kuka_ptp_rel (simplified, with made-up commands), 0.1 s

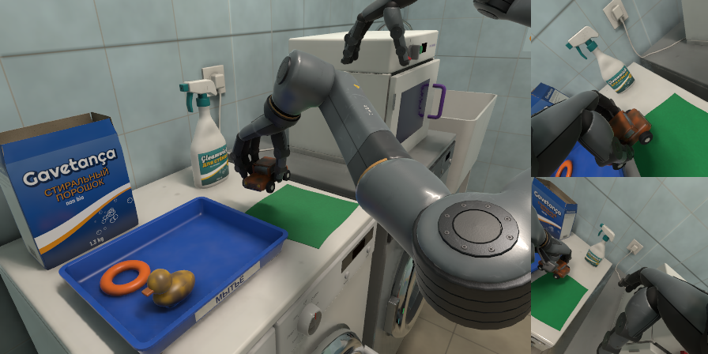R joints 99 46 -57 98 -107 98 -110, 501 35 313, 0 0 -100, 100 0 0, 96, tips 17 -13 122, 29 106 124, 6 107 125, -18 107 121. L joints 33 59 -27 113 46 -78 43, 618 256 114, 0 0 -100, -100 4 0, 43, tips 17 -14 123, 26 -75 125, 6 -73 124, -15 -76 121. Torso joints 618. Camera 212 734 396, 59 -69 -43, -77 -63 -4

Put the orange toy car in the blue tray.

R: PTP_REL {A1 -0.11, A2 0.11, A3 0.01, A4 0.09, A5 -0.01, A6 -0.08, A7 -0.03}
L: PTP_REL {A1 -1.11, A2 1.51, A3 1.23, A4 -0.69, A5 1.40, A6 1.22, A7 -1.38}
L: GRIP(28.7)
